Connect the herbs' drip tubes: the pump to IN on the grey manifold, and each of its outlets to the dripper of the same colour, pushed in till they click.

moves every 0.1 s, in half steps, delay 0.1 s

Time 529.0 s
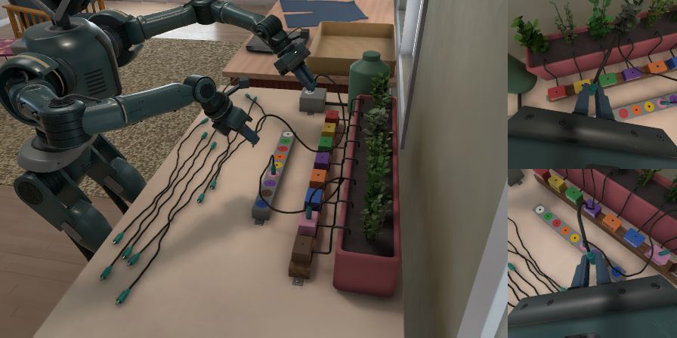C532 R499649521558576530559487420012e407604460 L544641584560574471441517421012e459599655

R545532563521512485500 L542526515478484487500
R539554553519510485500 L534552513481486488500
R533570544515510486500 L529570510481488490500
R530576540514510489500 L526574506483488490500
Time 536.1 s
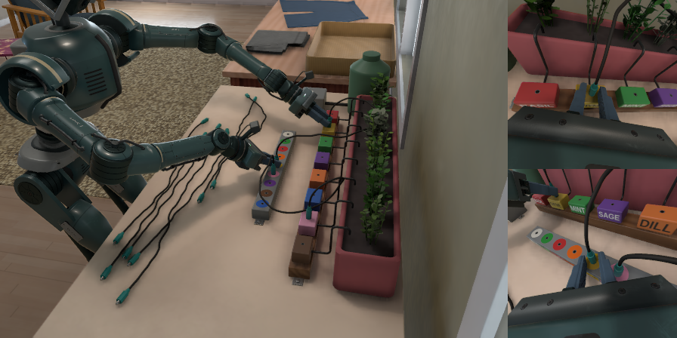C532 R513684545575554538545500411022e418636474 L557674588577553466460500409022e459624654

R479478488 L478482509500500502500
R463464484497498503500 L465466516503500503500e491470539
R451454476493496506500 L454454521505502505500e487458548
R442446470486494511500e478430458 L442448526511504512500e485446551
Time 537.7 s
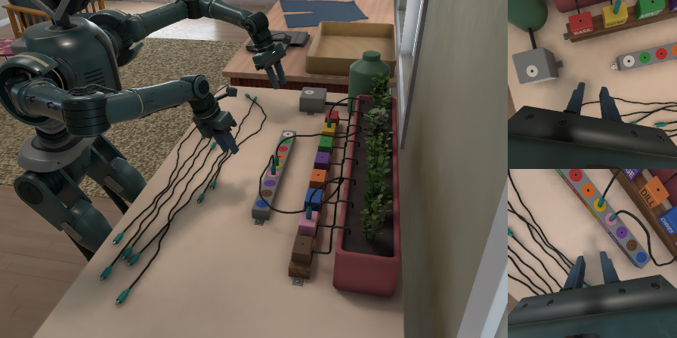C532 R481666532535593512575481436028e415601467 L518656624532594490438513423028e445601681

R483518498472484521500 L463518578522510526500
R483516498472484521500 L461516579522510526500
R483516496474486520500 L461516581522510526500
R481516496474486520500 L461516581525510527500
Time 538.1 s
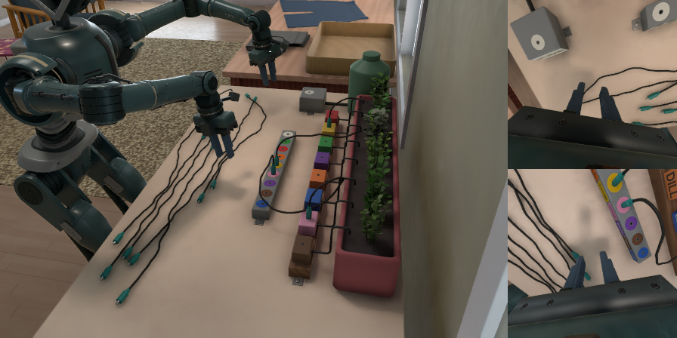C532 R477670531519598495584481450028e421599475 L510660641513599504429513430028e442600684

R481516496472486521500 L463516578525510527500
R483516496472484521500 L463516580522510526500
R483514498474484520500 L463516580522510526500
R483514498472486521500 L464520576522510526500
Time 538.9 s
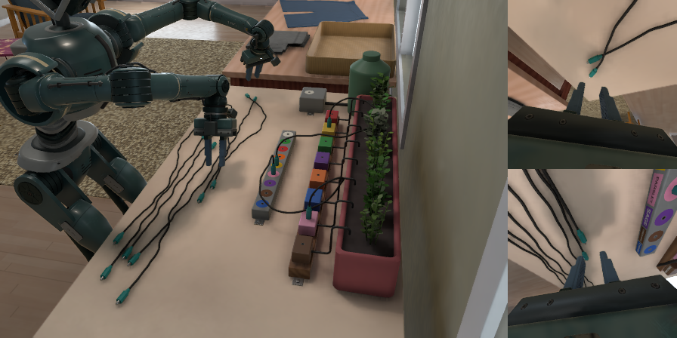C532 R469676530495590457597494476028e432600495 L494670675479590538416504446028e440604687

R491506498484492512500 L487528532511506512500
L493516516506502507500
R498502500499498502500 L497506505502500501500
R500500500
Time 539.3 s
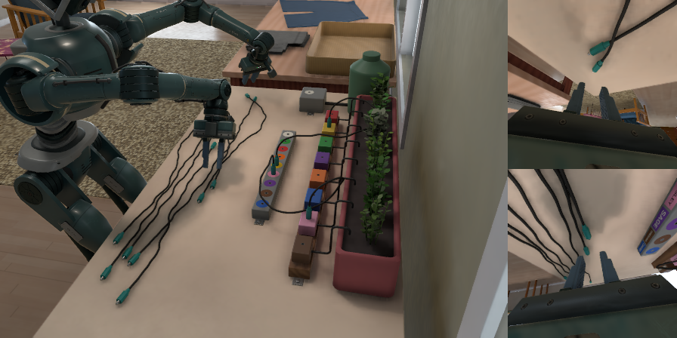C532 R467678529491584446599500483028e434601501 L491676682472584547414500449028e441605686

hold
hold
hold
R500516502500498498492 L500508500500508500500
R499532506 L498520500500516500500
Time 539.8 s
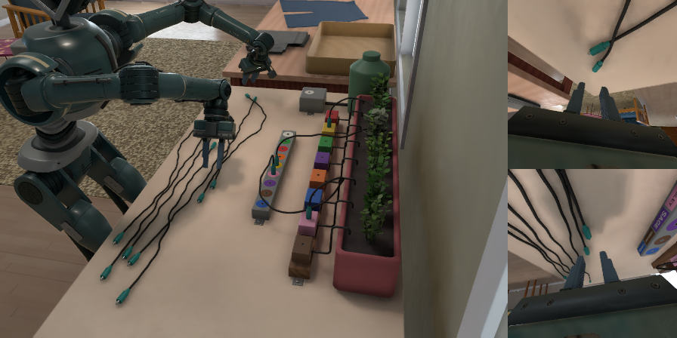C532 R467678529491584446599501484028e434601501 L491676682472584547414500449028e441605686

R500544508500496500500 L496530501500522500500
R500550508500496500500 L495536503500528500500
R503542505500496498500 L495538503500526500500
R507526503 L496538501500520500500e490518510
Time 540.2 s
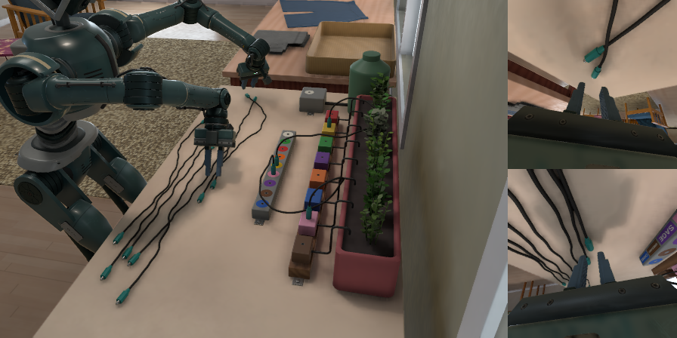C532 R467687531492584446599500486020e435607503 L490682683480584551407500464028e440607688

R514514499 L498534500500512500500e497522505
R516506498 L500530500
R514508497 L502524500
R510512498 L500518500
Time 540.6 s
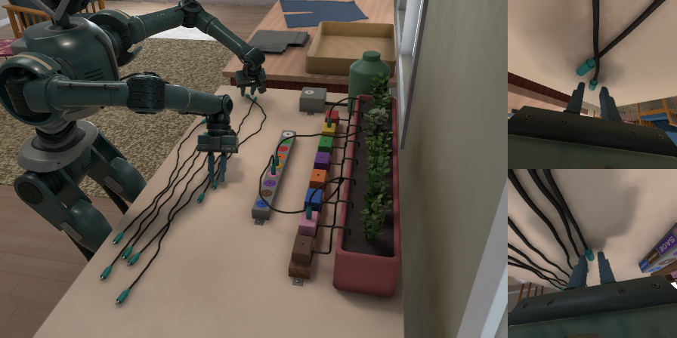C532 R469690531493584446599499487021e436609505 L490690683485584553404500473028e439611688

R504512499
R500512502
hold
R502502500 L500506500498502500500
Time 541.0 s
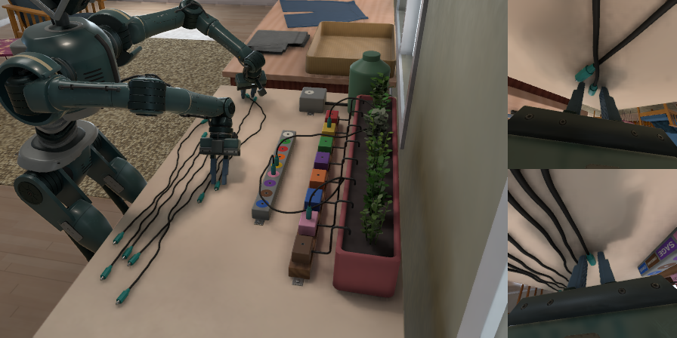C532 R470693531494584446599499487020e436611506 L490691683486584553404500473028e440611688

hold
hold
R501500498 L498502500
R501500494 L498498500
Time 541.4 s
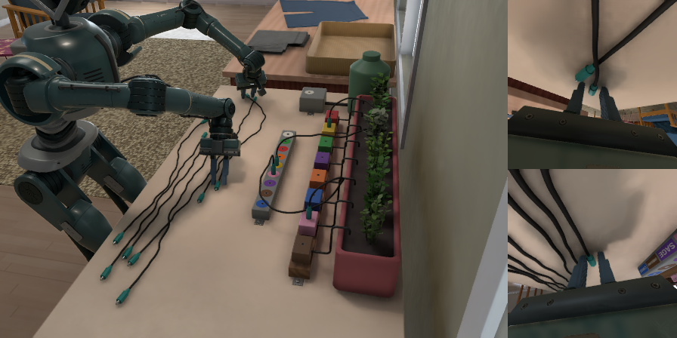C532 R470693531493584446599499487021e436611506 L490691683486584553403501474028e440611688

hold
R499502496 L500500500
hold
R500502500500500500480 L500500500500498500472
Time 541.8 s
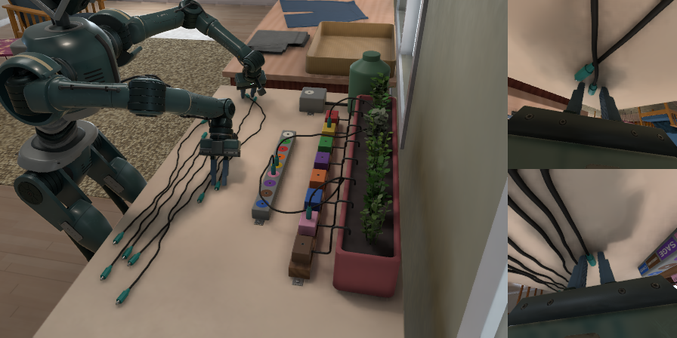C532 R470693530494584446599499487020e436611505 L490691683486584553403500474028e439611688

L500500500
hold
hold
hold
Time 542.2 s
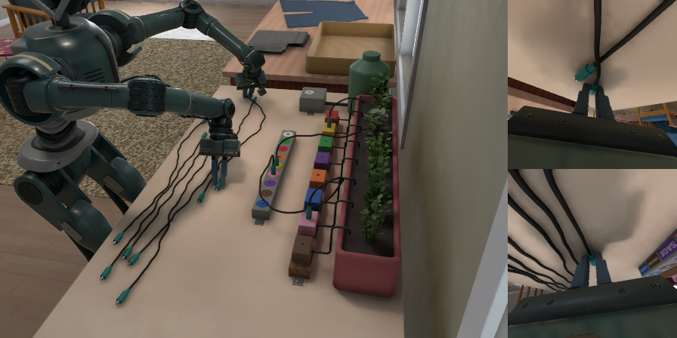C532 R470693530493584446599499487013e436611505 L490691683485584552404500473013e439611688

hold
R500494502 L501494498
R502482508501500498500 L503482493498500499500
R504464516507504496500 L507466484495496495500
R507448523511506493500 L513450475491492490500
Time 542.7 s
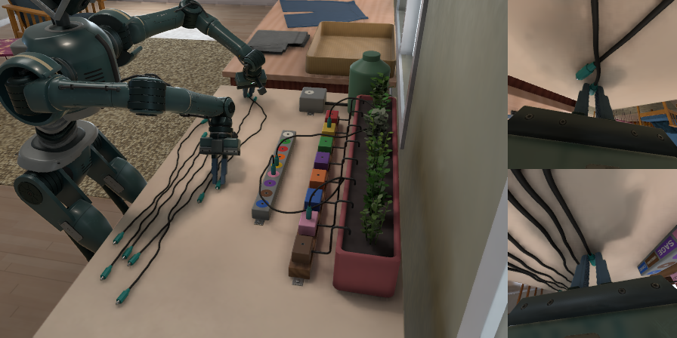C532 R470691531494584446599499487013e436610505 L490690682486584552404500473012e439611689

R515438527516510488500 L524442464486490485500
R521436530521512485500e493460485 L537442455481488482500
R526438533525514484500e490460484 L544442449479486480500
R530438534525514482500 L547442446479484478500
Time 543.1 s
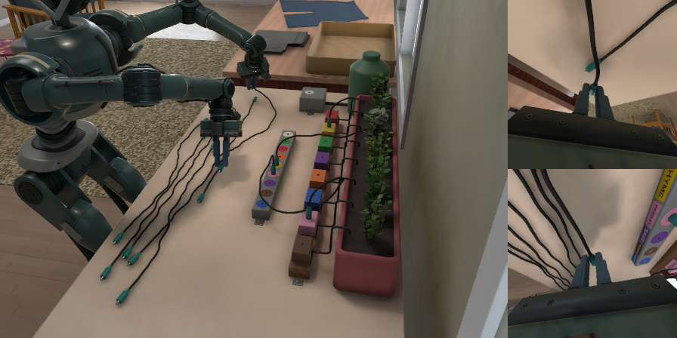C532 R473679536498590457598493480013e434602502 L495678675492590542406507466012e438607689

R530438534526514480500 L551440445478482476500
R530438534527514482500 L551442445478484476500
R532446532527514482500 L551446447478484476500
R535458529527514482500 L552456449478484476500
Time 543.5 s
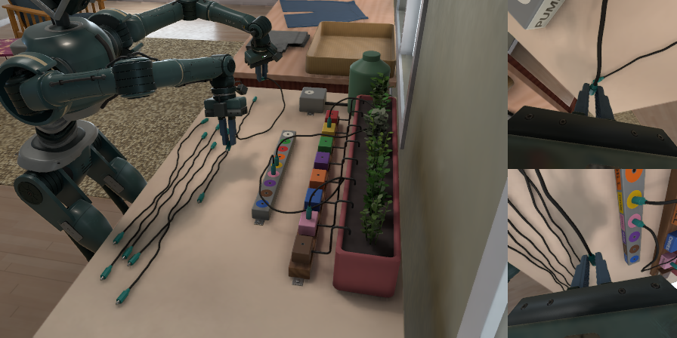C532 R480665544507597475593485467013e432596499 L506665663503596526413516453012e440604687

R536470524527516482500 L552464449476484477500e513486485
R536480522526516480500 L554472451478484476500
R536484522526514480500 L555476452478484476500
R537486520527514482500 L555478452478484476500
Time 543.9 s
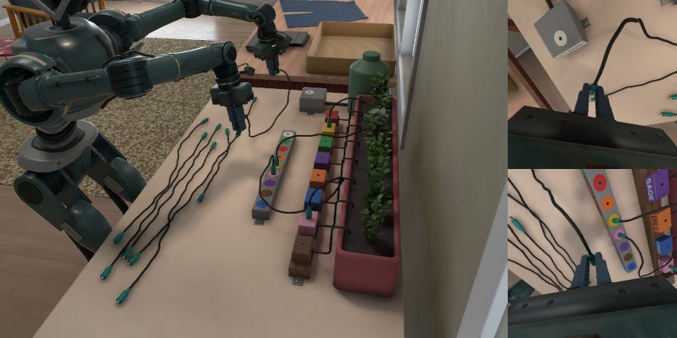C532 R488658549519598493586480453013e431595495 L517656652518598511423521439012e442601684

R537488520527514482500 L555476452478484476500
R537488520526514480500 L555476454478484476500
R536484522526514480500 L557474452476484475500
R536484522527514482500 L555474454476484475500
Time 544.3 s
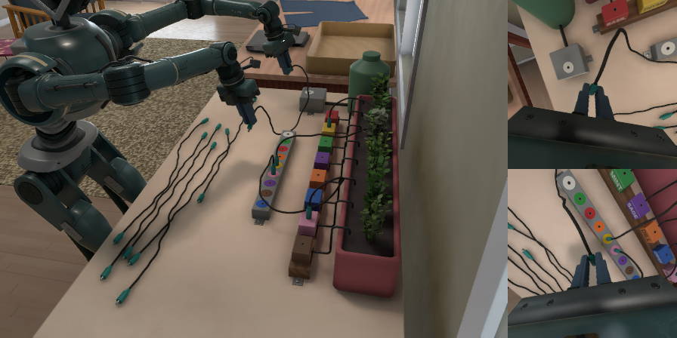C532 R496654554533594509577479440013e430597491 L529651641534594498435522427012e445601681

R537484520527514482500 L555474454478484476500
R539484518526516480500 L557474454478484476500
R537484518526516480500 L555474452478484476500
R537484518527514482500 L553474455478484476500
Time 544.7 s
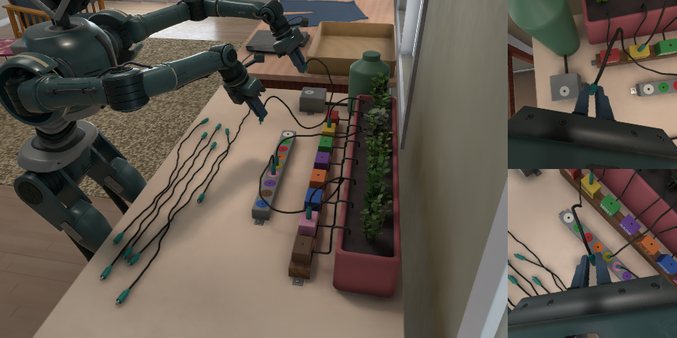C532 R504651558547585522566482427013e429599489 L541645631551585488449518416012e449602676

R537486518527514482500 L553476455478484474500e517498476
R537494516526514480500 L552484459478484476500
R533514517525514482500 L547504463481486478500
R528538516521512485500 L539534466481486480500
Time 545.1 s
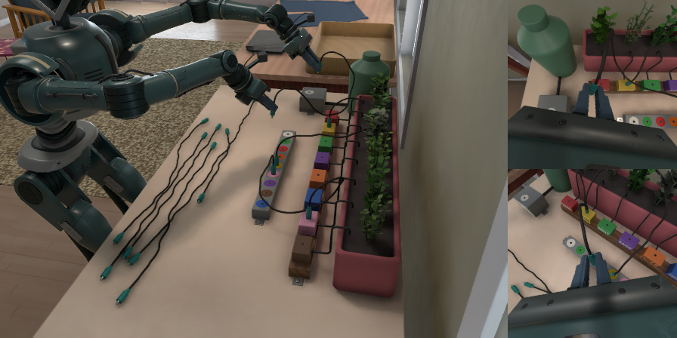C532 R512648562562572532556489418013e429603488 L553641621567572482463511408012e452603671

R526560515519510485500 L534560472483488481500
R523576511517510486500 L531576474486488483500
R518578508516510488500 L524578478487490487500
R514568507512508491500 L516570482490494490500
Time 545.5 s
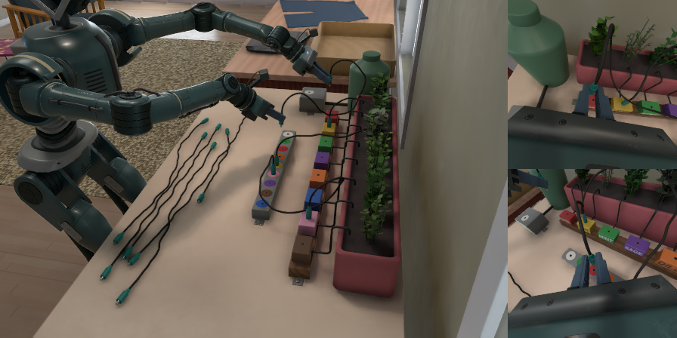C532 R518660565571560536547496412013e430616489 L561652615578560481473504404012e455610666

R510552506507504494500e498546511 L510552491494496493500
R505536503e497528507 L505536495
R500518500500500498500e499512502 L502518500
R500506498
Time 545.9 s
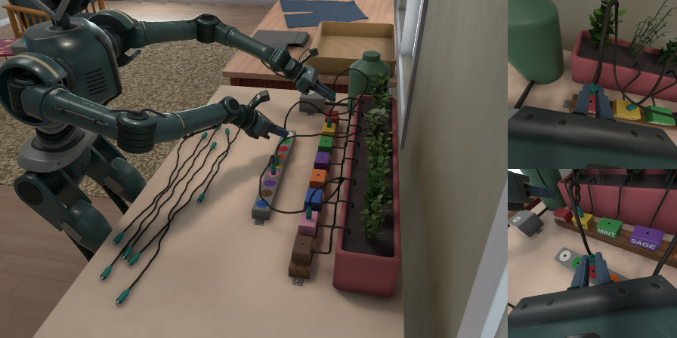C532 R520672566575555537544500410013e430627491 L564664612581555480476500403012e457618663

hold
R500500500
L500500500
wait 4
R497506505502500500500 L500510498499500504500
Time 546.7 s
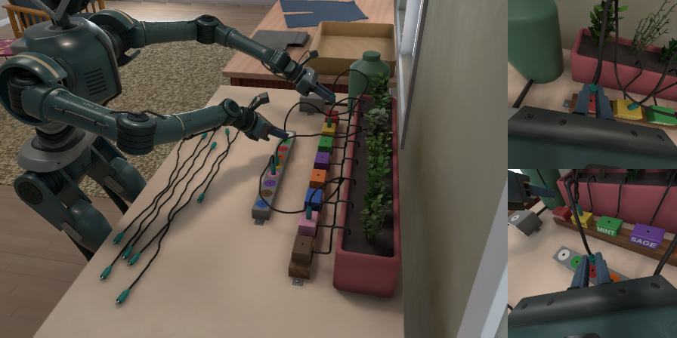C532 R520673566576554537544499410013e430627491 L564665612581555480476500403012e457618663

R494514510 L499522494500500508500
R494522512 L498530492502500510500
R494522510502500500500 L497530495502498510500
R497520505 L497526497
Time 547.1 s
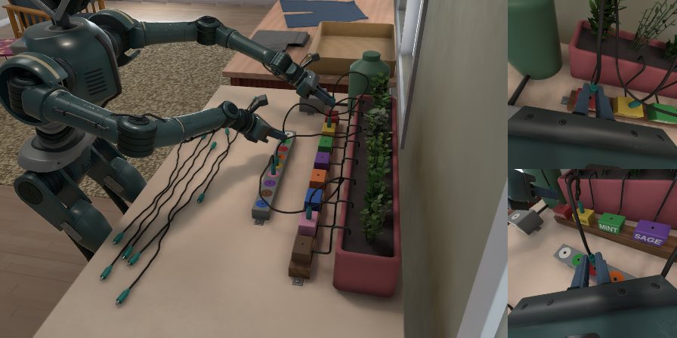C532 R519676568576554537544500410013e430630491 L563669611579559480476500403012e458619660

R499518502 L500520498500500502500
R500516502 L500516500500500502500
R500516500499500502500 L500514500
R503518497 L499518496501500504500
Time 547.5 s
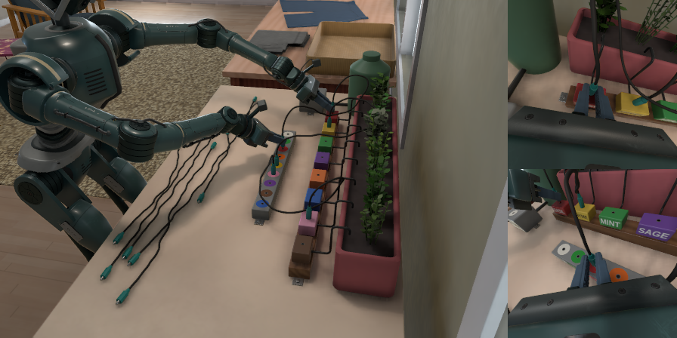C532 R518679569576553538544500410013e429633492 L563673611577561481477499403012e458621659

R503524495497500505500 L501524494501500506500
R500530498 L498528500
R495532503 L497530507501502506500
R497532503497500507500
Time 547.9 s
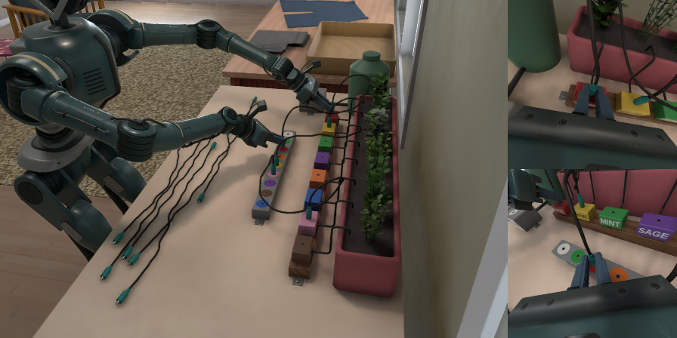C532 R518679568576553538545500410013e429633493 L563674610577561482477500403012e458621657

R500524502 L500526502
L500526500
hold
R500516502
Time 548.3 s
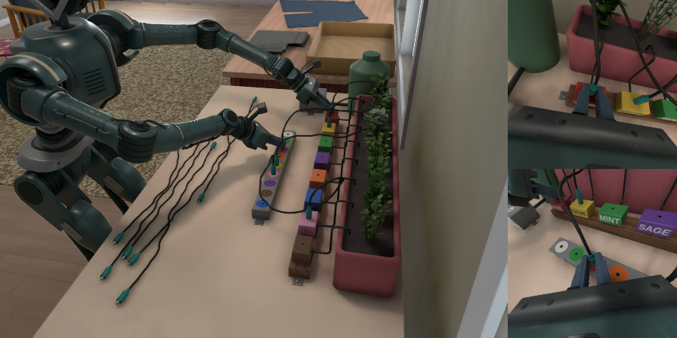C532 R518681568575554537544500410013e429634493 L563674611576562481476499403012e458621658

hold
L500528500
R500520500499500504500 L498536500501500506500
R498524500 L496544501502500508500e504506489
R498526500 L494550501502500510500
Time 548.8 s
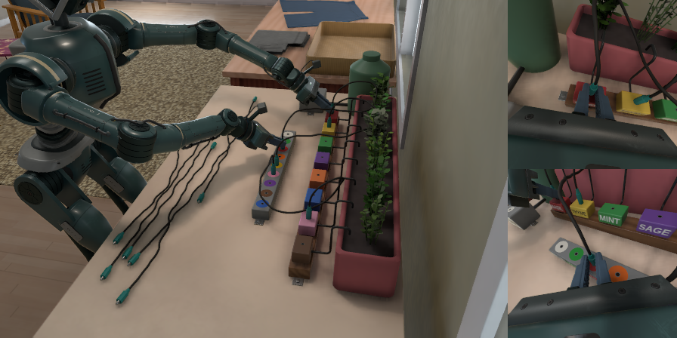C532 R518681568575554537544500410013e429634493 L563675611576562481476499403013e458622658

R498528500497500507500 L494546501
L497548503
R499530502 L499548502
R500528502 L499544502
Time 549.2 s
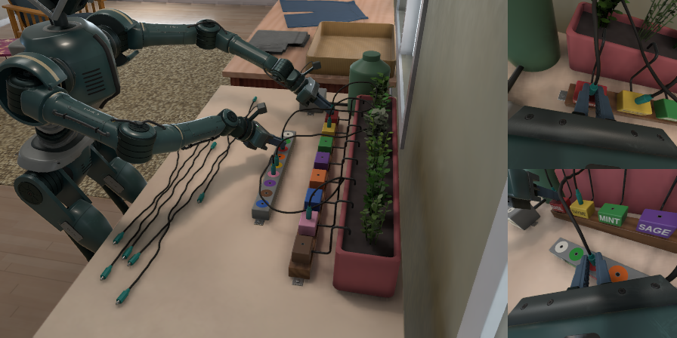C532 R518681568576554537544500410013e429634493 L563675611577562481476499403012e459621657

R500524502497500507500e503494503 L499540502
R500518502499500504500e500498500 L498526500503500505500
R500508502500500500500e500500498 L500512500502500500500
R500504502 L500504500500500500500
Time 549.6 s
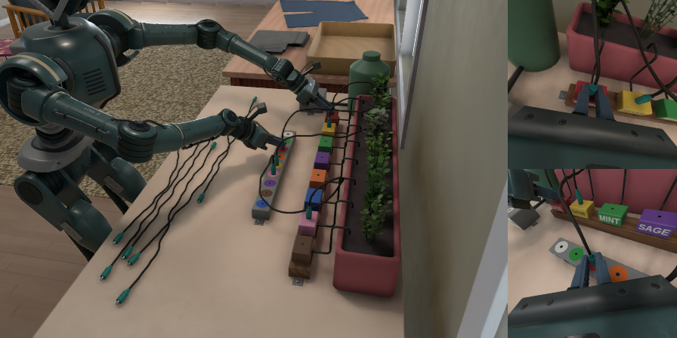C532 R518681568576554537544500410013e429634493 L563675611577561481477499403012e459621657

R500500502500498500500 L500500500500500500500
R500498502 L500498500
hold
hold
hold
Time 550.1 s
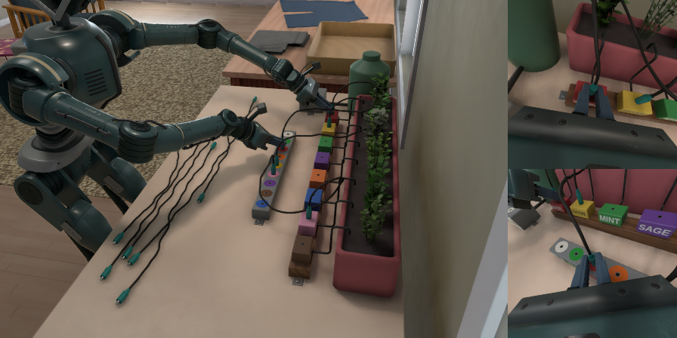C532 R518681568576554537544500410013e429633492 L563675611577561481477500403012e458621658

R500498502502500500510 L500498500500500500510
hold
hold
hold
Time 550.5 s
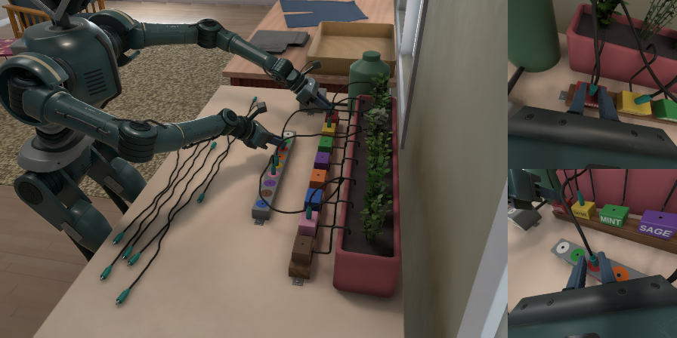C532 R518681569576553538545500410023e429633492 L563675611577561481477499403022e458621658

R500500498 L498500500
R490492494 L490492502
R479482488 L481480504
R465470481497500503500 L465464508502502501500
R452458478493498506500 L453454511505504503500
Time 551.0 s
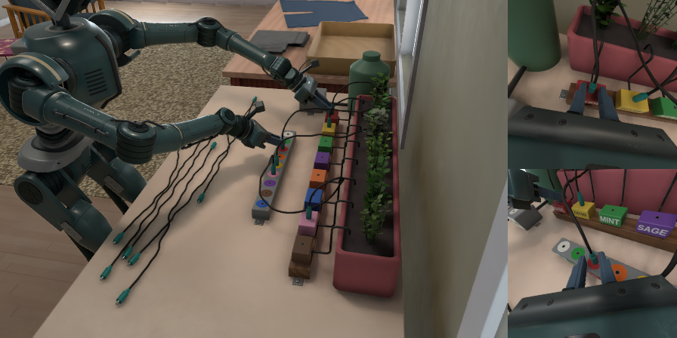C532 R516679567576553538544500410023e428633490 L561673611577561481477500403022e457619661

R442450472488494511500 L446444515508508508500
R437446469483492516500e488416456 L442442513514512515500
R435444466478492521500e488408464 L440440514519516520500
R432444462477490526500 L438440514521518522500
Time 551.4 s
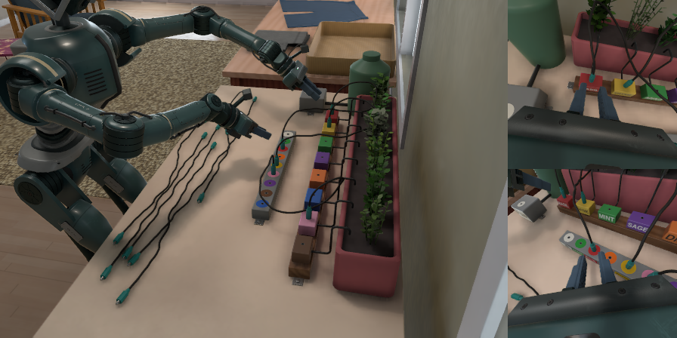C532 R504668562570561536548496412023e425621480 L550661614572567481471504404022e453611671

R432456454475488526500 L437450510524518523500
R433472442475488526505 L437464504524520523506
R436494428477490526500 L440488499521520522500e496472501
R440506417477490524500 L443506495521518522500
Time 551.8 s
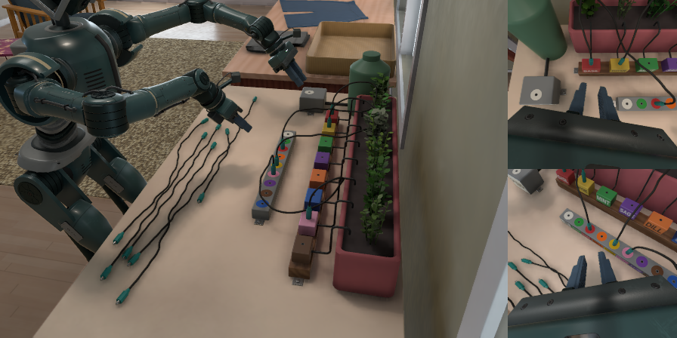C532 R490658552555578528556490417027e420605473 L536650616558580485457515411027e449603676

R440512411477490524500e455478457 L445516492522518524500
R440514409477490524500e457480463 L444520490524518523500
R438514410477490524500e457484467 L444520490523518521500
R438514410477490526500 L442520491521518522500
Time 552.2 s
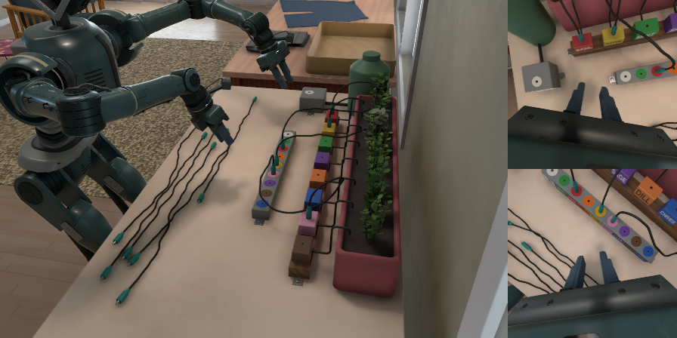C532 R477660533540590517563487424028e411600464 L524653615543590492442521421028e449600675

R440514409477490524500 L445520492521518522500
R440512409477490524500 L445520492521518522500
R440512407477490524500 L445518492521518522500
R440510409477490524500 L445518492523518521500
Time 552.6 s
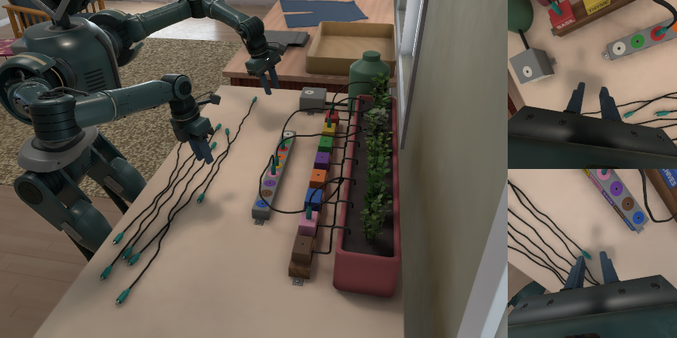C532 R463663513522597503571486431028e401599456 L511657613527596503429523434028e451598672

R440510411477490524500 L445518494523518521500
R440510409477490524500e459496481 L445518492521518522500
R440508409477490524500e459494483 L445518492521518522500
R440508409477490524500 L443516493523518521500
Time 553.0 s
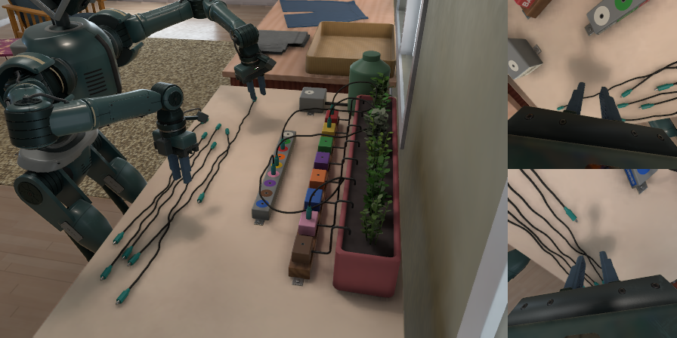C532 R450665494506599487579488440028e391599451 L499661612513598517417521448028e453597667

R442510411479490523500 L445516494523518521500
R442510411479490523500 L447518494521518522500e513496466
R446516416476490522500 L449522493521518522500
R449526423478490521500 L449528493521518522500
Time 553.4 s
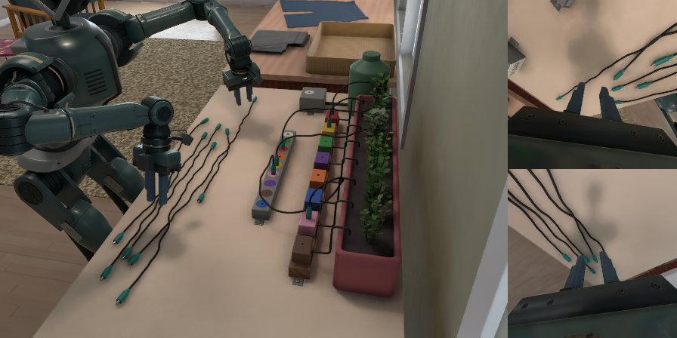C532 R437667474490595471585493448028e382601447 L487664610501595533408514463028e456597660

R456536432480492519500 L454538494521516522500
R463542439481492517500 L458546497521516520500
R471538453485494516500 L469542497516514517500
R481526470488496511500e502502500 L479530499511510512500
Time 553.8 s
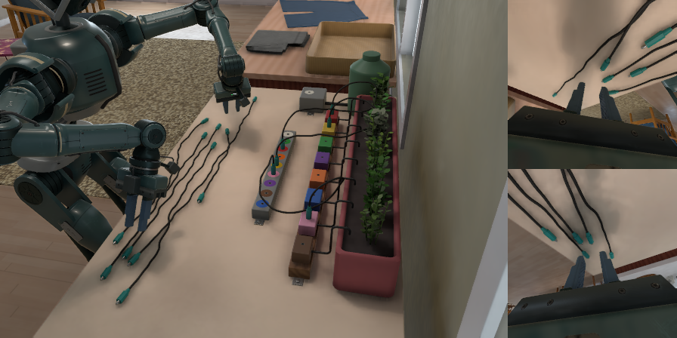C532 R427674458480587456589498455028e377605445 L477672609492587548403504477028e460600651

R491514486 L490516500
hold
R500500500 L500500498500500500500
hold
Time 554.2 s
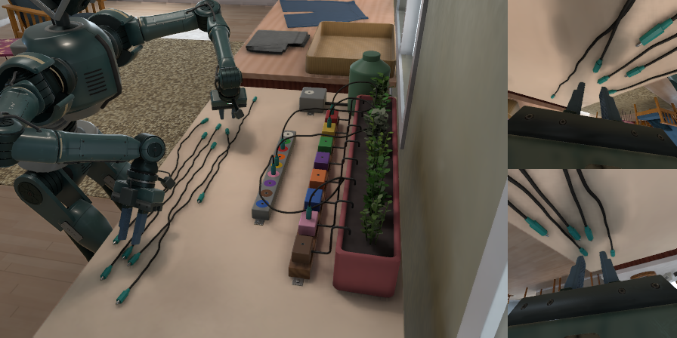C532 R425678454476584451590500457028e377605445 L474676609490584553402500482028e461603648

R500502500500500500492 L500502500
R502518501500498500500 L499514502500504500500
R502536501500496500500 L499530502502508500500
R502548500500496500500 L496544501502512500500
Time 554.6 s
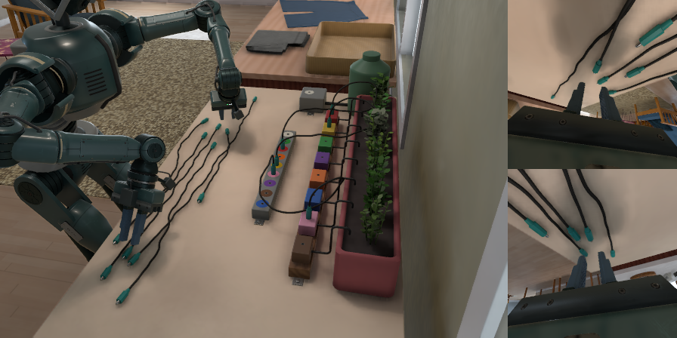C532 R425680454477584451590500457020e377605446 L474678609491584553401500483028e461603647

R504550499498496500500 L496550501500512500500
R504538499e515520503 L496546501500508500500
R504524501500498500500e506518501 L500538500
R502516500 L500528500
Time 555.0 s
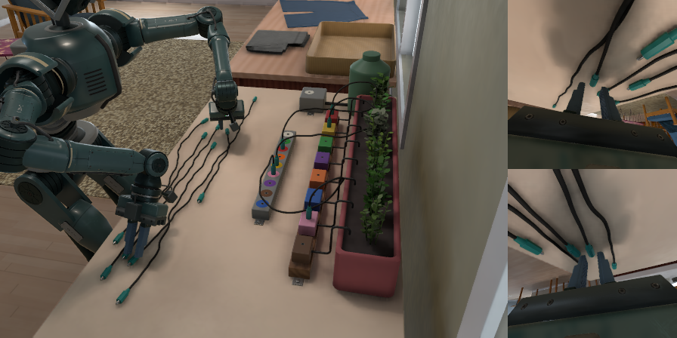C532 R426689454478583450591500460020e381609446 L473687609495584555400500491028e462608645

R502514500 L500520500
R500512500 L500510500
R500512500
R502508500
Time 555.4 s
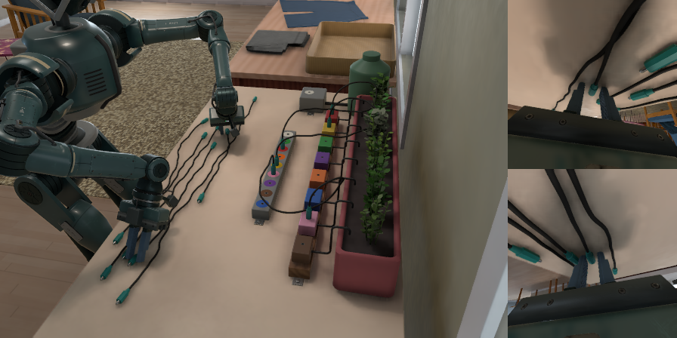C532 R426692454478584450592500460020e382611446 L473691609495584555400500491028e462611644

hold
hold
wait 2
R502504500 L500504500
R502500500501500498480 L498502500500500500472
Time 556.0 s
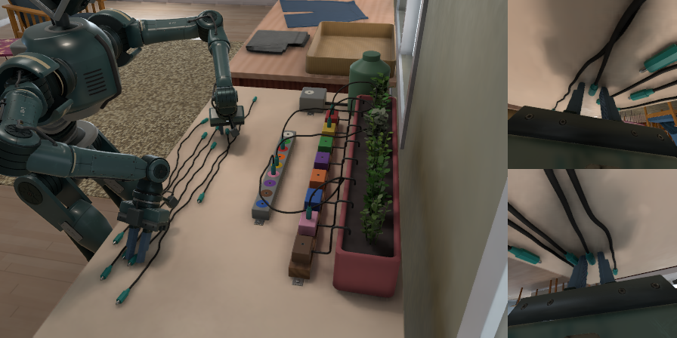C532 R426693454477583450592501460020e382611446 L473691609495584555400500491028e462611644

L498500500
hold
hold
R500500500
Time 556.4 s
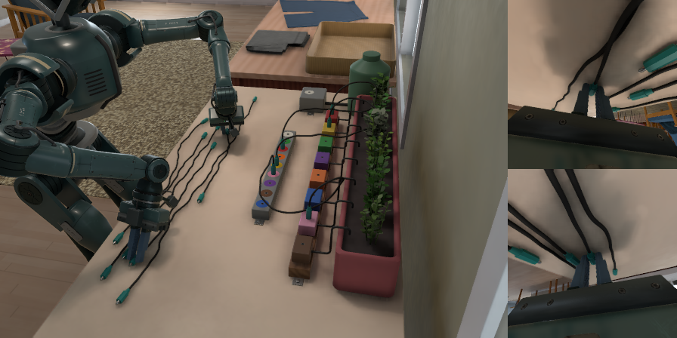C532 R426693454478584450592500460013e382611446 L473691609495584555400500491013e462611645

hold
R500498502 L500498500
R501486506 L501488496498500500500
R506472509501504496500 L502474489496500499500
R513456513506508490500 L505458476491498496500
R524446515507510486500 L508448463484496493500
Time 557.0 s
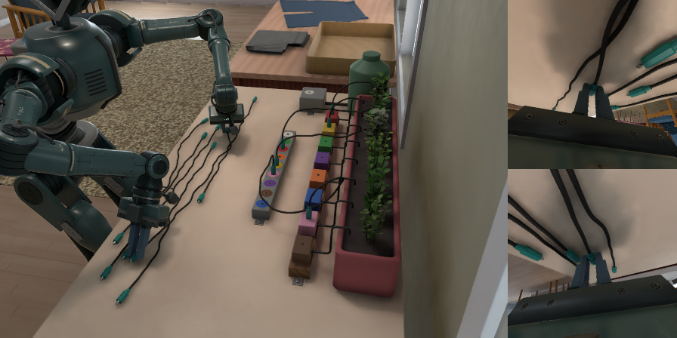C532 R427690455479584451591499459013e381610446 L473689608495584553400500491013e462609645

R538440514510514481500 L513444450480494492500
R549442509511516477500 L516446443477492491500e497468497
R557442507512518473500 L520446436475492491500e497468495
R559442507514520472500 L519446432473494490500
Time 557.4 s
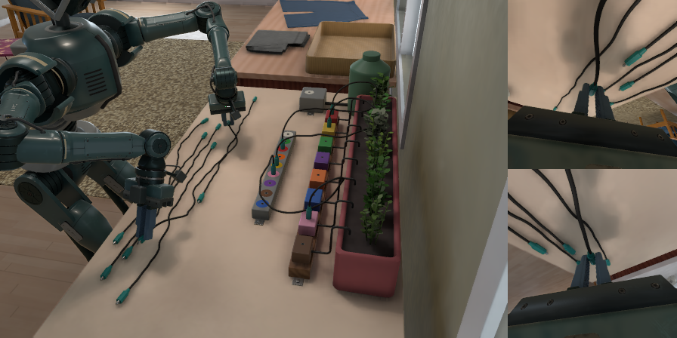C532 R434677458486590459586490449013e379606446 L476677598499591541401505486013e461603646

R561442506514520472500 L519446432473492490500
R561444504514518472500 L519448432473492490500
R562450502512518473500 L522454433473492490500
R564456502512520473500 L522460433473492490500
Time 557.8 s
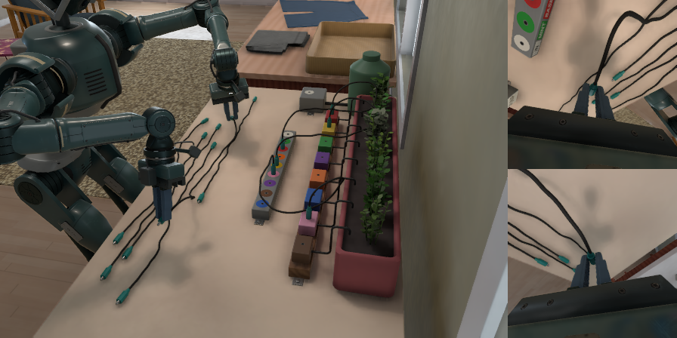C532 R447665459500595469574479436013e379604446 L480665583504597522403508479013e461598644

R565468497514520472500 L522472435473494490500
R564476493514518472500 L522480435473494488500
R566480491512518473500e511496504 L522486435473492488500
R568478491512520473500e513492505 L524486435471492490500
